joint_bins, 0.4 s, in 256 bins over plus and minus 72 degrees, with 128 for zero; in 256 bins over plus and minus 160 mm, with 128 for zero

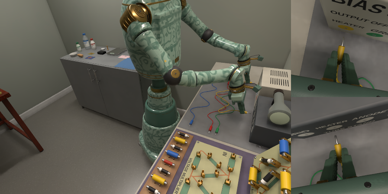R joints 42 12 -52 68 49 -85 67, 553 -108 58, 34 2 -94, 0 -100 -2, 10. L joints 39 25 -49 76 53 -83 62, 545 215 57, 35 2 -94, 2 -100 -2, 10. Torso joints 440. Base. Camera 537 -893 641, -50 66 -56, 84 53 -11

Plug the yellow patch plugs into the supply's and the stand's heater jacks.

129 127 128 125 128 129 126 0 130 127 128 124 129 129 125 0 128 128 128 128
